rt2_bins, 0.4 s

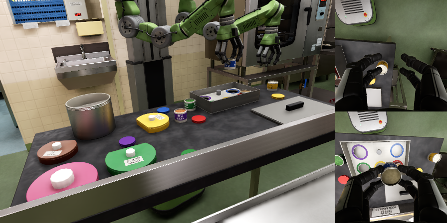R 472 94 191, 3 14 -99, 14 98 15, 30, tips 19 -24 146, 18 22 146, -18 23 146, -18 -23 146. L 449 409 124, 0 0 -100, 14 99 0, 41, tips 19 29 146, 18 -28 146, -18 -29 146, -18 29 146. Base. Camera 1144 -656 376, -79 48 -39, 54 84 -7

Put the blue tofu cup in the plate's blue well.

0 113 164 100 128 128 128 225 128 128 128 128 128 128 128 128 128 128 128 128 128 128 128 128 128 128 171 128 128 128 128 128 128 128 128 128 128 128 128 128 128 128
